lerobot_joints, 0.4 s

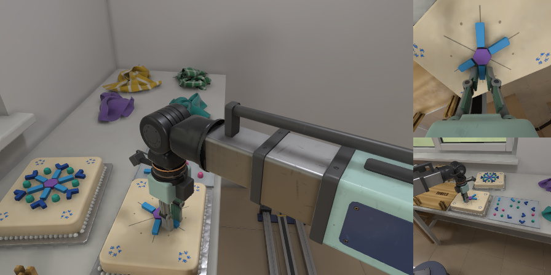R joints -22 86 63 63 0 -86 -3, 589 223 65, 0 0 -100, 43 -90 0, 17. Torso joints 698. Base. Camera 208 379 538, 72 -44 -54, -51 -86 3
{"j1.pos": -22.4, "j2.pos": 85.6, "j3.pos": 63.1, "j4.pos": 63.1, "j5.pos": 0.1, "j6.pos": -85.8, "j7.pos": -3.0, "grip.pos": 17, "t1.pos": 697.8, "forward.pos": 0.0, "left.pos": 0.0, "turn_left.pos": 0.0}

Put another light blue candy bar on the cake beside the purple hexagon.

{"j1.pos": -22.5, "j2.pos": 86.3, "j3.pos": 63.0, "j4.pos": 63.0, "j5.pos": 0.0, "j6.pos": -86.6, "j7.pos": -2.9, "grip.pos": 28, "t1.pos": 697.8, "forward.pos": 0.0, "left.pos": 0.0, "turn_left.pos": 0.0}
